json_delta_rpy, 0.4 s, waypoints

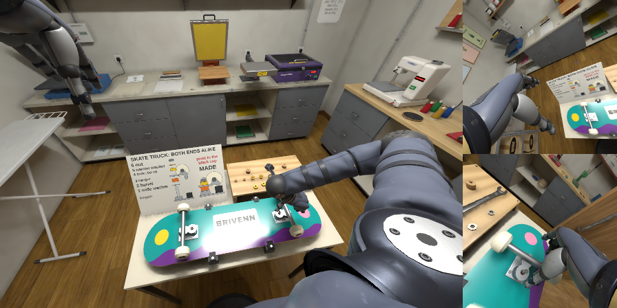R 312 -409 997, 0 0 -100, -25 -97 0, 70, tips 15 -11 123, 15 104 124, 6 44 76, -10 41 66, -21 39 60. L 468 48 1504, 0 0 -100, -100 0 0, 96, tips 15 12 123, 21 -106 124, 4 -106 125, -13 -107 122, -28 -104 102. Base. Camera 123 -38 1628, 64 -33 -70, -46 -89 0

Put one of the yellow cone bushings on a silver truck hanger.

{"right": {"position": {"x": 11.2, "y": 1.8, "z": 10.4}, "rotation": {"roll": 0.0, "pitch": 0.0, "yaw": 3.2}, "grip": 0.55, "thumb": {"thumb_x": 0.5, "thumb_y": 12.7, "thumb_z": 0.7}, "index": {"index_x": -0.2, "index_y": -12.9, "index_z": 0.9}, "middle": {"middle_x": -0.2, "middle_y": 0.0, "middle_z": -2.1}, "ring": {"ring_x": 0.0, "ring_y": 0.0, "ring_z": -0.4}, "little": {"little_x": 0.4, "little_y": 0.1, "little_z": 0.2}}, "left": {"position": {"x": -0.1, "y": 0.2, "z": 0.1}}, "base": {"forward": -0.1, "left": 0.0, "turn_left": 0.0}}
